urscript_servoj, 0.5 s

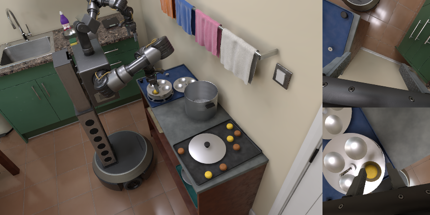R joints 113 8 -114 133 -69 -4 51, 404 -114 134, 20 -7 -98, -34 -94 0, 46. L joints 146 50 -128 122 -80 33 163, 412 373 308, 0 -1 -100, -16 99 0, 110. Torso joints 667. Base. Camera 46 -1363 1184, 20 69 -69, 91 -39 -12
servoj([1.9695, 0.1394, -1.9871, 2.3221, -1.2090, -0.0765, 0.8884]) # right
rq_move(149) # right
servoj([2.5563, 0.8803, -2.2330, 2.1356, -1.3973, 0.5717, 2.8367]) # left
rq_move(0) # left
set_torso([0.667])
set_base([0.000, 0.000, 0.0000])

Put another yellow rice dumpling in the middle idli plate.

servoj([2.0217, 0.5603, -2.1171, 2.3648, -1.2396, -0.0905, 0.7352]) # right
servoj([2.5543, 0.8816, -2.2334, 2.1384, -1.3956, 0.5684, 2.8389]) # left
set_torso([0.668])
set_base([0.000, 0.000, -0.0002])
